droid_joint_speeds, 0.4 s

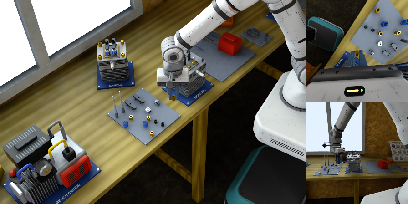R joints -38 23 110 0 47 -83, 446 303 86, 0 0 -100, 86 51 1, 12. Torso joints 464. Base. Camera -150 1203 1247, 41 -53 -74, -83 -56 -6

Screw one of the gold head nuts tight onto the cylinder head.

[0.20, -0.37, 0.03, 0.01, 0.34, -2.15, 0.94, 0.000, 0.000, 0.000, 0.000]
